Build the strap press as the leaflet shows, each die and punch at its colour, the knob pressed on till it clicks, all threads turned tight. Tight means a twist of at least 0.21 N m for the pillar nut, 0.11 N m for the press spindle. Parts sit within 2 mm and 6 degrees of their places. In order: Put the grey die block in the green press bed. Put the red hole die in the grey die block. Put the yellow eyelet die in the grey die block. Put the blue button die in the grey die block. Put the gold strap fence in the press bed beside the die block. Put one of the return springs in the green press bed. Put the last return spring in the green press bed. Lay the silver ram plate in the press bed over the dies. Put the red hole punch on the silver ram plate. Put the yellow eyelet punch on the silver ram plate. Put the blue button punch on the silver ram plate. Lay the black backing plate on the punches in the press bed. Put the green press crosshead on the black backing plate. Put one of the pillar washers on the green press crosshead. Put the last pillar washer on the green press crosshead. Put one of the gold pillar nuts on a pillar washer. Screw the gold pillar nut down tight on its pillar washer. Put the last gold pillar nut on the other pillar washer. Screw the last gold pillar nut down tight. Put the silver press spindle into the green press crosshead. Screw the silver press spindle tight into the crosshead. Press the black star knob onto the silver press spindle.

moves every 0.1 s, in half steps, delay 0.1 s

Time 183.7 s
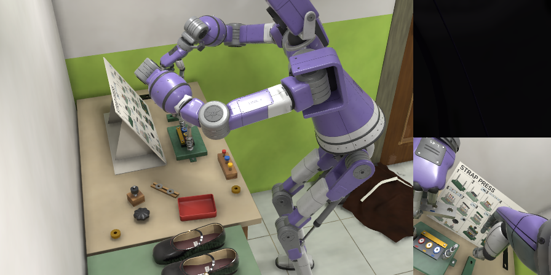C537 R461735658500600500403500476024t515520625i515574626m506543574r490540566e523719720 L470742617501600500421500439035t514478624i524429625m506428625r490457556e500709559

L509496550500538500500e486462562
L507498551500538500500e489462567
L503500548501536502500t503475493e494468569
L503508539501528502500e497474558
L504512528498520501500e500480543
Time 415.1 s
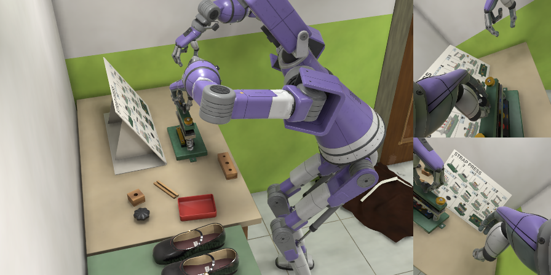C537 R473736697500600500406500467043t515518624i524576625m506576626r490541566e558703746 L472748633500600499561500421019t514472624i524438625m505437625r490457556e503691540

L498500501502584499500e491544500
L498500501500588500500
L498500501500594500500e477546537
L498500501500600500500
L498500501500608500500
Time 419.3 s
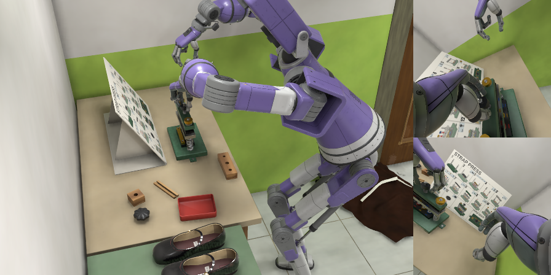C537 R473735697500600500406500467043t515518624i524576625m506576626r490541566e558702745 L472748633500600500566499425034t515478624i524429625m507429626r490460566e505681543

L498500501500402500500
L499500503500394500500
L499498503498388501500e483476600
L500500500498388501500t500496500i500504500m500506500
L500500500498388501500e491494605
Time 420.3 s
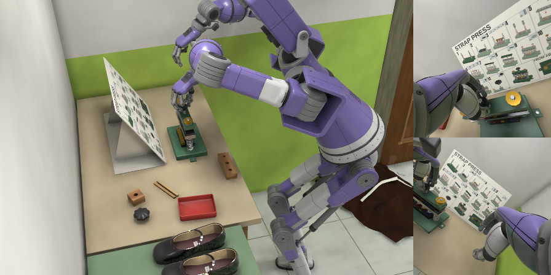C537 R473735697500600500406500467043t515518624i524576625m506576626r490541566e558702745 L472748633500600500584500554023t515473624i524436625m507434625r490460566e500679575

L500502500500568500500i500502500e505492443
L500500500500600500500t500493499i499502499m499503499r500500499
L502498499500610500500t501486497i499504498m499506498r500500497
L502500499502610499500t501481495i498507497m499508497e514522399
L500500500502608499500r500500497
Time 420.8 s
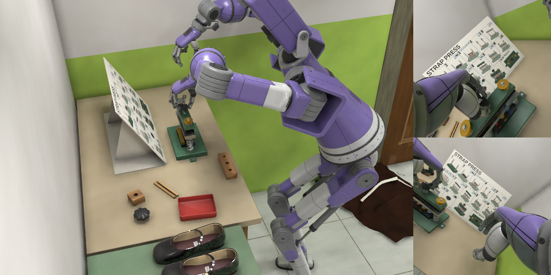C537 R473735697500600500406499467043t515518624i524576625m506576626r490541566e558702746 L472748633500600499597499475020t516471624i524438625m506436624r490460564e502681554

L499498498503604501500t500484495i499507498r500500497e518524424
L499498498503594501500e515516449
L497498499503586501500t499485495r500500497
L496498500503580501500r500499497
L496498500503578501500e485570490
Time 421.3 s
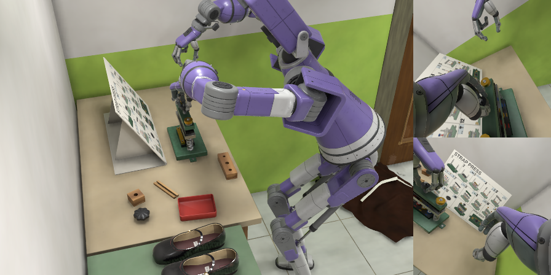C537 R474735697500600500406499467043t515518624i524576625m506576626r490541566e558702745 L472748633500600500545500411019t516471624i524438625m505436624r490460559e504688541

L496498500500580500500r500499497e479596502
L496498500500590500500
L496498500502600499500
L496498502502606499500t497484496r500499499
L496498502502610499500
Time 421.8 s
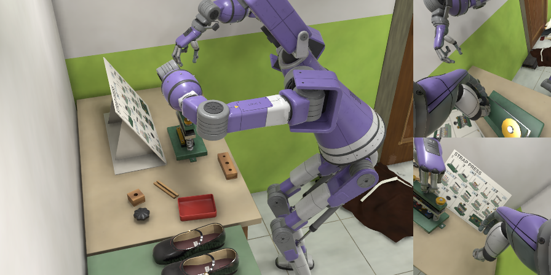C537 R474735697500600500405499467043t515518624i524576625m506576626r490541566e558702745 L472748633500600500463500407019t517471624i524438625m506436624r490458556e498707549

L497498504500612500500e476502608
L496500505500610500500
L497500504500610500500e491484623
L498500505500604500500t496486495r500499500e501472615
L498498505500572500500
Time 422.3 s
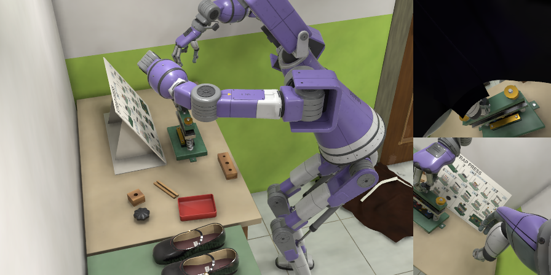C537 R473735697500600500406500467043t515518624i524576625m506576626r490541566e558702745 L472748633500600501402500482019t517470624i524437625m506436625r490457556e494705578

hold
L500498504498506501500
hold
Lt496489497i499507498m500507498
Lt499496499i500503499m500503499
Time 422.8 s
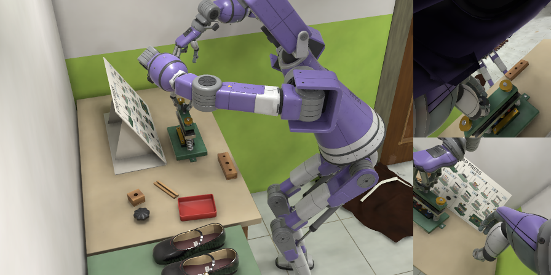C537 R473735697500600500406500467043t515518624i524576625m506576626r490541566e558702745 L472748633500600500400500494019t516470624i524437625m506435625r490457556e495704582

Lt500501500i500499500m500499500
Lt500501500m500499500
Lt500501500i499498500m500498500
Lt500502500i500498500m500498500
L501500502t500505500i500495500m500495500r500501501
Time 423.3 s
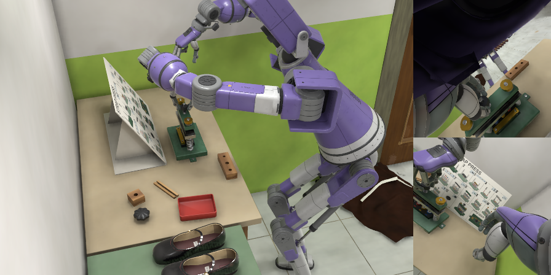C537 R473736697500600500405500467043t515518624i524576625m506576626r490541566e558702746 L472748633500600500400500494025t517473624i524434625m506433625r490457556e495704583

Lt499505500i500494500m500496500r500502505
Li499496500r500501505
Lr500501505
Lr500501505
Lt499500500m501500500r500501505
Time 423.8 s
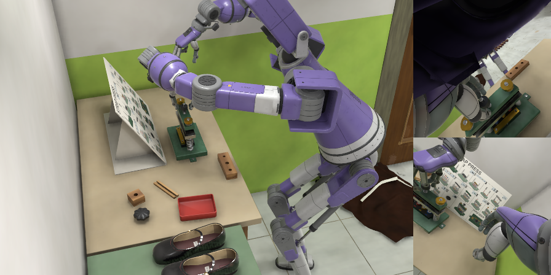C537 R473736697500600500405500467043t515518624i524576625m506576626r490541566e558702746 L472748633500600500400500494034t516477624i524428625m506429625r490459562e495704583

L500500500500496500500
L500500500500460500500e498498458
L500500500500416500500
L498500496502394499500e500502386
L499500498502388499500
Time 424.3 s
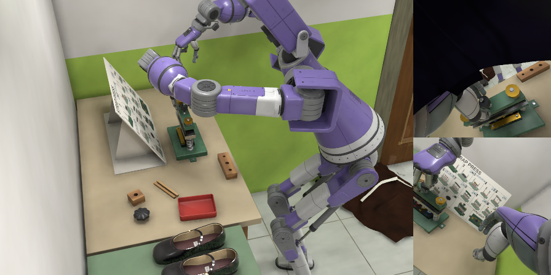C537 R473736697500600500406500467043t515518624i524576625m506576626r490541566e558702745 L472749633500600499415499447034t515478624i523428625m507429625r490459566e494704568

L500498500502388499500e520488385
L500498500503388501500
L502498499503390501500e531462410
L503498501503394501500e535436434
L501496502504402500500
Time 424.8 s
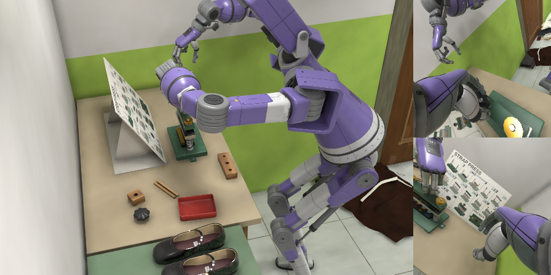C537 R473735697500600500406500467043t515518624i524576625m506576626r490541566e558702746 L472749633499600498499498400034t515478624i523428625m507429625r490459566e501695544

L501496502504416500500e528420485
L500500500502424499500
L502500499500428500500e516440517
L503500501500428500500e503476514
L500500500500424500500e488510520
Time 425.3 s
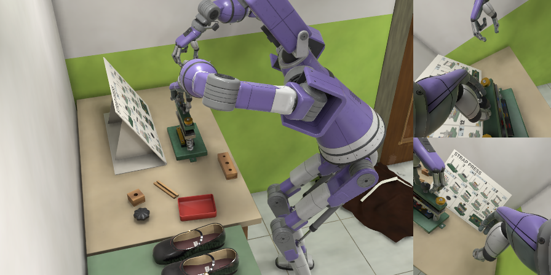C537 R473736697500600500406500467043t515518624i524576625m506576626r490541566e558702745 L472748633500600499565499424034t515478624i523428625m507429625r490459566e506680544

L498498501500412500500
L498500501500400500500
L499498503501392502500
L499498503500386500500t500498500i500502500m500502500e485480603
L500500500497390499500t500496500i500505500m500504500
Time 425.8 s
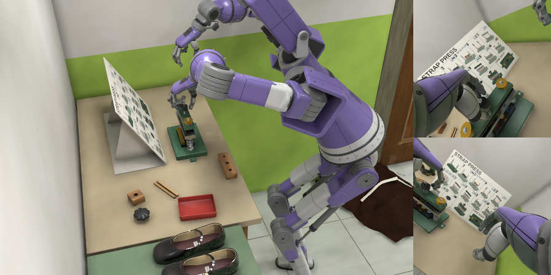C537 R473735697500600500405500467043t515518624i524576625m506576626r490541566e558702745 L472748633500600501600500506033t515477624i523429625m507429625r490459566e502678562

L500502500497396499500t500496500m500504500
L503502501498428501500t500496500i500505500m500504500
Lt500496500i500505500m500504500
L502500499499494498500i500505500m500504500
L502500499499504498500t500501500i500505500m499500500e503494501
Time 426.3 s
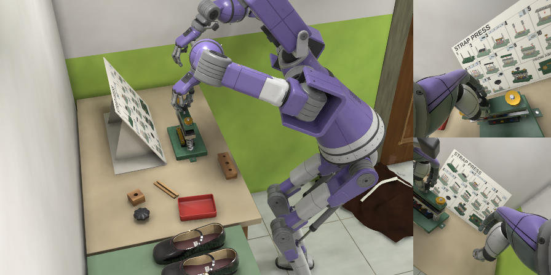C537 R473736697500600500406500467043t515518624i524576625m506576626r490541566e558702745 L472748633500600500584500554023t515473624i524436626m507434625r490459566e500678575

L500500500499540498500t500498499i500501499m499501499e505488468
L500500500500584500500t500491497i499504498m500504498r500500498
L502500499500606500500t501485496i499506497m500507497r500500497
L501500497500610500500t500483495i499507498m500508497e511514399
L499500498502608499500t500484496r500500497
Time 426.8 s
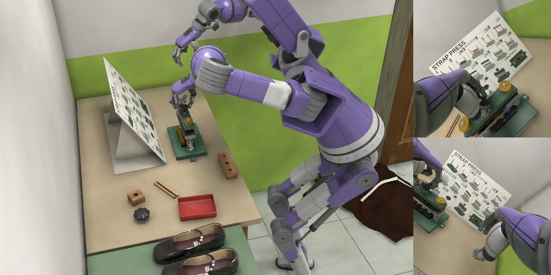C537 R473735697500600500406500467043t515518624i524576625m506576626r490541566e558702746 L472748633500600499599500486020t517471624i524438624m506435624r490459563e502679558

L499500498502608499500t499485496r500500497e517528409
L499500498503600501500e517520434
L497500499503586501500r500500497
L497498499501580502500
L496498497502578499500e495538482
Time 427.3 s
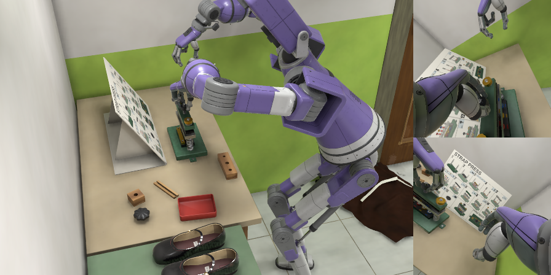C537 R474735697500600500406499467043t515518624i524576625m506576626r490541566e558702745 L472748633500600499560499420019t517471624i524438625m506436624r490459560e505683543

L495500498502576499500m500507498r500499498e491542491
L494500501503578501500
L494500501501588502500
L496500500500596500500t497484495r500499498e472558545
L495500503502604499500
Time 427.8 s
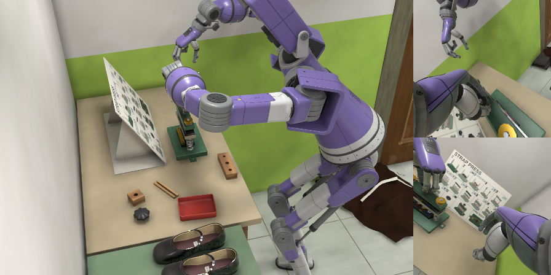C537 R474735697500600500405500467043t515518624i524576625m506576626r490541566e558702745 L472748633499600499480499402019t518471624i524438625m506436625r490458557e500699546

L495500503502610499500e469532594
L495500503500610500500
L496500505500612500500
L498500505500610500500t495485496e491498623
L498500505500604500500
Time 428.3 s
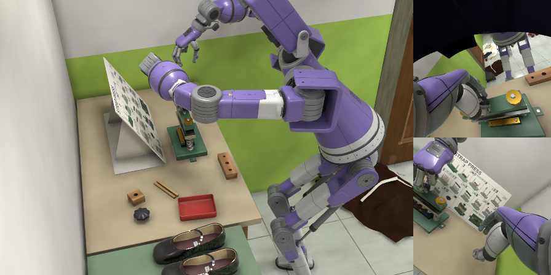C537 R473736697500600500405500467043t515518624i524576625m506576626r490541566e558702745 L472749632500600501406500465019t518470624i524437625m507435625r490457556e494704573

L498500505499568498500
hold
hold
L501500506
Lt497489497i499506499m500506498
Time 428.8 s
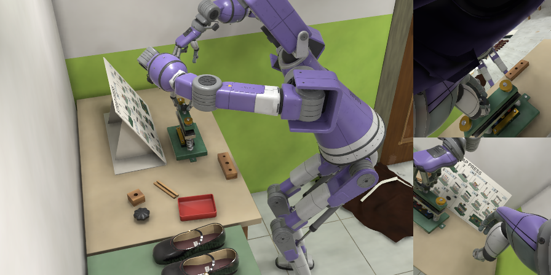C537 R473735697500600500406500467043t515518624i524576625m506576626r490541566e558702745 L472748632501600500400501494019t517470624i524437625m507435625r490457556e495704582

Lt499496499i500502499m500502499
Lt500501500i500499500m500499500
Lt500501500m500499500
Lt499502500i500498500m500498500
Lt499502500i500498500m500497500
Lt499505500i499494500m500495500r500501502
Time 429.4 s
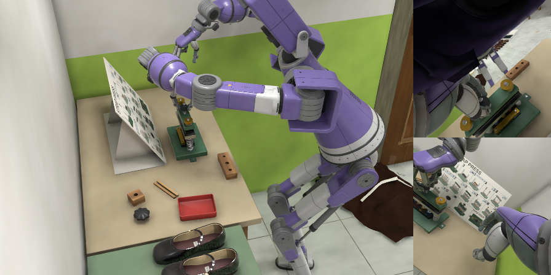C537 R473736697500600500405500467043t515518624i524576625m506576626r490541566e558702746 L472748633501600500400501494025t517473624i525434625m507432625r490457556e495704583

Lt498505500i499494500r500501505
Li499496500r500501505
Li500499500r500501506
Lt499500500r500501505
Lr500501505
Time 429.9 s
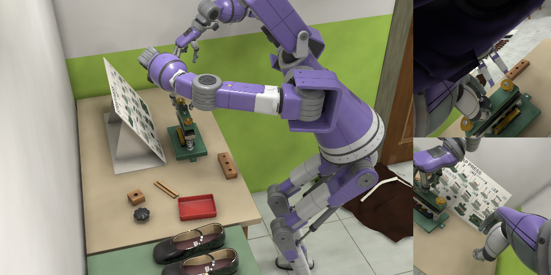C537 R473736697500600500405500467043t515518624i524576625m506576626r490541566e558702745 L472748633501600500400501494034t515478624i524429625m507429625r490459563e495704583

L500500500501494502500
L500500500501456502500
L499500498500414500500e496502409
L498500496499394498500
L501498497500390500500e511490385
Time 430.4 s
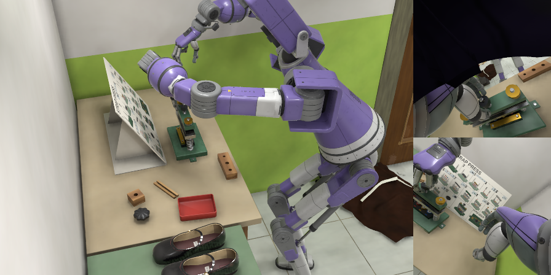C537 R473735697500600500406500467043t515518624i524576625m506576626r490541566e558702745 L472749633499600499416499446034t515478624i524429625m507429625r490460566e494704568

L500498500502386499500
L502498499502388499500e529478394
L502500499502392499500e531460415
L501498502503394501500e536432435
L501498502504408500500
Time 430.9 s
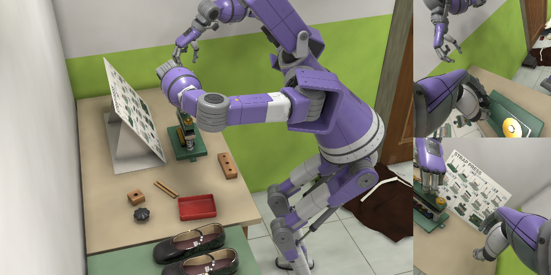C537 R473735697500600500406500467043t515518624i524576625m506576626r490541566e558702745 L472749633500600498491498400034t515478624i524429625m507429625r490460566e499699546

L503498501503418501500e529418487
L500500500503424501500
L500500500500426500500
L502500499500426500500e503472519
L500500500500426500500e488512516
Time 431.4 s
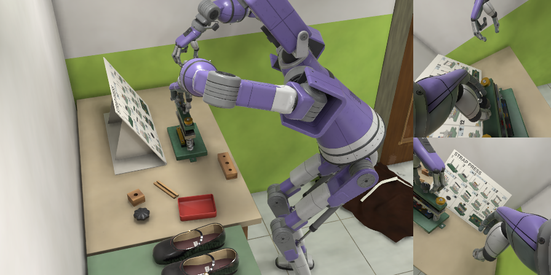C537 R474735697500600500405500467043t515518624i524576625m506576626r490541566e558702745 L472749633500600499565499424034t515478624i524429625m507429625r490460566e506678545

L498500501502412499500
L498500501500398500500
R501500502 L501498502498390501500
L501498502498388501500t500497500i500502500m500503500e486482601
L500500500498390501500t500495500i500505500m500505500
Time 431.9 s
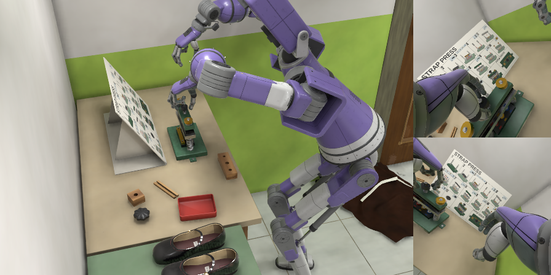C537 R474736697500600500405500467043t515518624i524576625m506576626r490541566e558702746 L472748633500600500600500506033t515477624i524429625m507429625r490460566e502677562

L500500500498396501500t500495500i500505500m500505500e495496600
L501500502497430499500t500495500i500505500m500505500
L501500502499472498500t500500499i500505500m500505500
Lt500501500i500505500m500506500
L502502499500506500500i500505500m499501500
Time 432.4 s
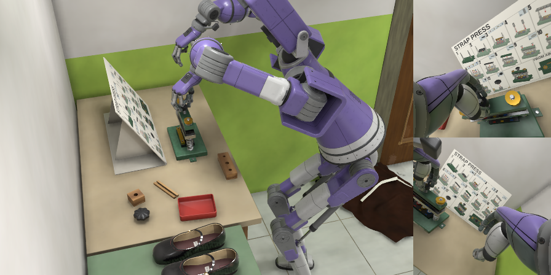C537 R473736697500600500406500467043t515518624i524576625m506576626r490541566e558702746 L472748633500600500584500554023t515474624i524437626m507435626r490460566e501676576

L503502501500542500500t500497500i500501500m499502499
L503502501500582500500t501490498i499504499m499505498r500500498e504496427
L502500499500604500500t501484495i498507497m500508496r500500497
L502498499500612500500t501483495i498508497m500509496e511512399
L500500500500612500500t500483495i499509497m500510496r500500497
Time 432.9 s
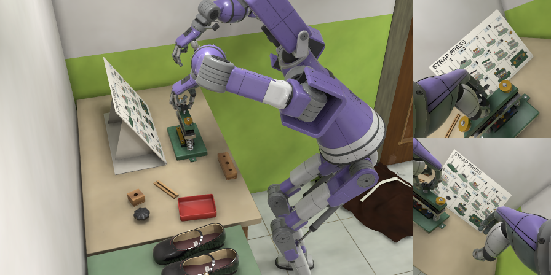C537 R473736697500600500406500467043t515518624i524576625m506576626r490541566e558702746 L472749633500600499599500487019t516471624i523438625m506436625r490460563e502677558

L500498500502610499500r500500497e515528410
L499498498502598499500e517516434
L499498498503588501500r500500497
L498498501503580501500
L497498499502576499500r500499497e495536482
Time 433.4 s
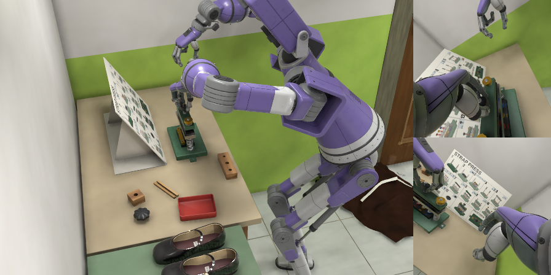C537 R474736697500600500406500467043t515518624i524576625m506576626r490541566e558702746 L472749633500600499554500416019t515472624i524439625m506437625r490460559e505684542

L497498499502574499500
L496498500500576500500
L496498500500586500500r500499499e474566523
L496498500502596499500
L496498502502604499500e470548566
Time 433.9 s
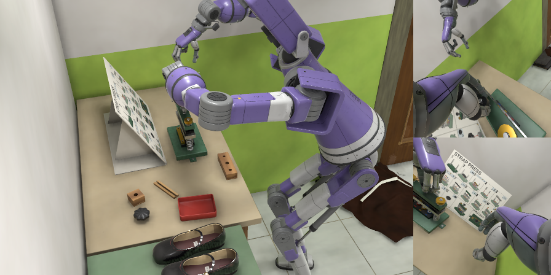C537 R474735697500600500405499467043t515518624i524576625m506576626r490541566e558702746 L472749633499600500481500402019t517472624i524438625m506437625r490458557e500699546

L496498502500608500500t498483495r500499499
L496498502500610500500
L496498502499610498500e482508619
L497500504497612499500
L497498504498608501500t497484495
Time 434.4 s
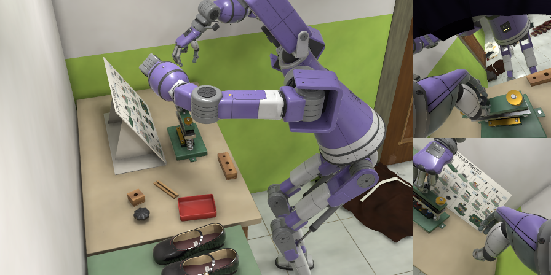C537 R474736697500600500405500467043t515518624i524576625m506576626r490541566e558702745 L472749633500600501411500455019t517471624i525437626m506437625r490457556e495704566

L499498503500568500500
L500498504497528499500e506490536
hold
Lt496485495i498510497
Lt497488496i498508497m500508497
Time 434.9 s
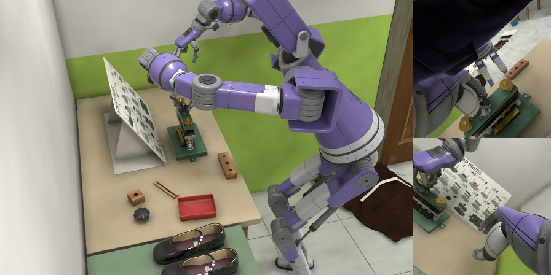C537 R473736697500600500406500467043t515518624i524576625m506576626r490541566e558702745 L472749633500600500400500494019t517471624i525437626m506437626r490457556e495703582

Lt499495499i499503499m500503499
Lt501500500i500499500m500499500
Lt500501500i500499500m500499500
L499498503t500502500i500498500m500498500
Lt499502500i500498500m500498500
Lt499505500i500494500m500495500r500500501
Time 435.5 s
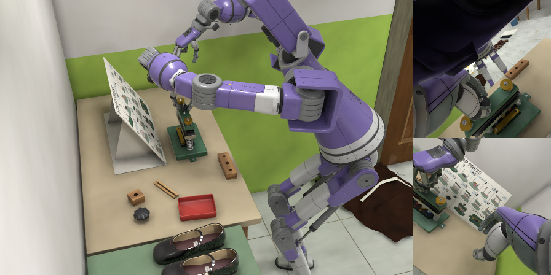C537 R473736697500600500405500467043t515518624i524576625m506576626r490541566e558702746 L472749633500600500400500494024t518473624i525434626m507434626r490457556e495703583

Lt498505500i499493500m500494500r500502505
Lt498503500i499495500r500503506
Lm500498499r500502507
Lr500501505
Li500501500r500500504
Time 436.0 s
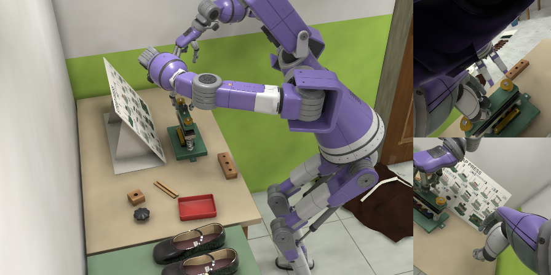C537 R473736697500600500405500467043t515518624i524576625m506576626r490541566e558702746 L472749633500600500400500494035t516478624i524428626m507428626r490460562e495703583

L500500500500494500500
L500500500500460500500
L500502500501418502500
L499500498500396500500e504500384
L501498497502390499500
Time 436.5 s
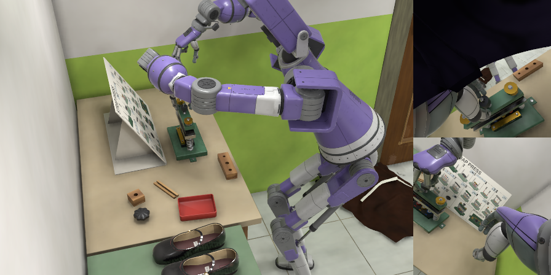C537 R473736697500600500406500467043t515518624i524576625m506576626r490541566e558702746 L472749633499600499410499456034t515478624i524429626m507428625r490460566e494704568

L502498499502388499500e521488382
L502500499502390499500
L500500500502392499500e530460413
L500498500503394501500e536432435
L502498499504404500500e534418461
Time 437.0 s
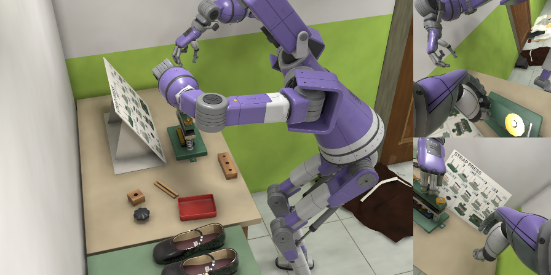C537 R473735697500600500406499467043t515518624i524576625m506576626r490541566e558702746 L472749633500600498489498401034t515478624i524429626m507428625r490460566e501695544

L503500501504416500500
L500498500503424501500
L502500499500428500500
L503500501499428498500e507464521
L501500502500428500500e490508515
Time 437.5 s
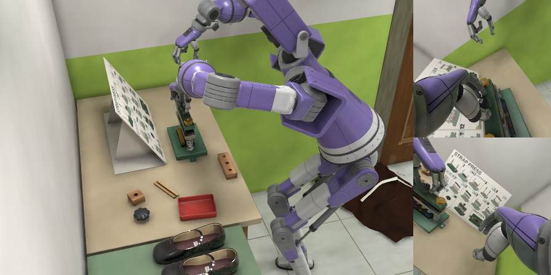C537 R473736697500600500406500467043t515518624i524576625m506576626r490541566e558702746 L472749633500600500553500415034t515478624i524429626m507428625r490460566e506678545

L498502501500418500500
L498500501500400500500
L501500502500390500500
L501498502499388503500t500499500i500503499e481496595
L500500500498390501500t500495500i500506499m500504500
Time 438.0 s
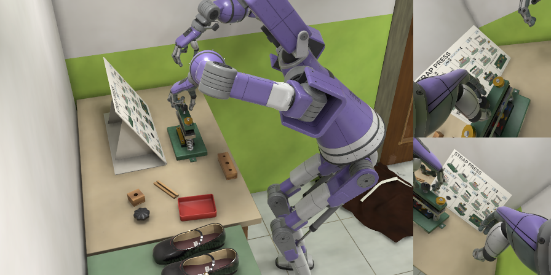C537 R474736697500600500405500467043t515518624i524576625m506576626r490541566e558702746 L472749633500600501600500492034t515478624i524429626m507428625r490460566e502676561

L500502500499392498500i500506500
L501500502497422499500m500504500
L503500501497466499500t500496500i500504500m500504500
Lt500496500i500505500m500504500
Lt500496500i500505500m500504500
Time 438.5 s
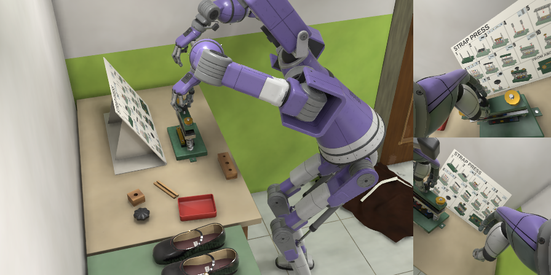C537 R473736697500600500406500467043t515518624i524576625m506576626r490541566e558702746 L472749633500600500584500554023t516472624i524436625m507433625r490460566e501678575

L500502500500532500500t500496499i499502499m500501499
L500502500500576500500t500489497i499504498m499504498r500500498
L501500497500602500500t501483494i498507497m499506497r500500497e507502408
L501500497500612500500
L499500498500610500500t500484495i499509498m500507498r500500497e516518398
